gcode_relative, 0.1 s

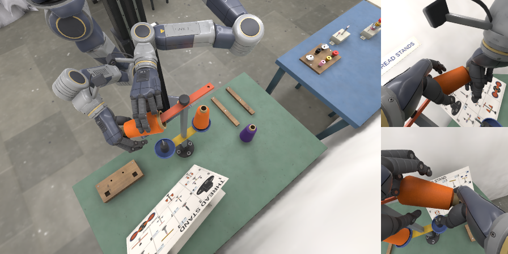R 390 -238 349, 35 61 -71, 86 -52 -2, 32, tips 15 23 124, 24 70 126, 6 71 125, -10 40 66, -21 39 60. L 400 -202 426, 60 -29 -75, -60 46 -66, 76, tips 15 -2 125, 24 -93 126, 6 -93 126, -10 -40 66, -21 -39 60. Base. Camera 657 -239 900, -33 23 -92, 61 79 -1

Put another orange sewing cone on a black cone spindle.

T1 G91 G1 X0.0 Y0.0 Z0.0 A0.0 B0.0 C0.0 S32.1
T2 G91 G1 X-0.4 Y-0.8 Z-0.8 A0.0 B0.0 C0.0 S56.3
T2 M100 (thumb) 0.0 -2.8 0.1
T2 M100 (index) -0.1 4.3 0.1
T2 M100 (middle) 0.0 5.2 0.0
